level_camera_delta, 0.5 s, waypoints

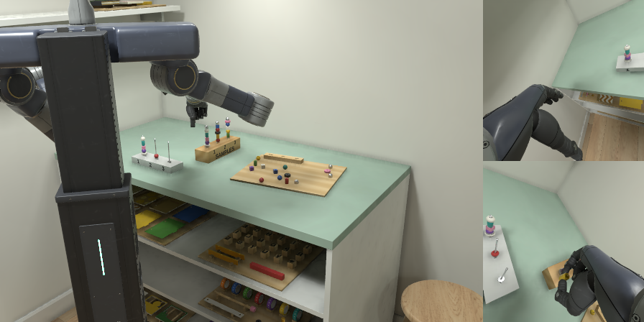R -194 520 1729, 0 100 3, -2 -3 100, 2, tips 18 34 106, 19 58 108, 7 45 64, -10 43 57, -22 41 52. L -641 465 1595, 0 100 0, 17 0 -99, 96, tips 15 12 123, 21 -106 124, 4 -106 125, -13 -107 122, -28 -104 102. Base. Camera 683, -1 36 93, 100 2 0

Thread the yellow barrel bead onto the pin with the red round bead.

R395526516500489500498t500503500i501497498m500500501r500500500l500500500 L500500500500500500500 B500500500
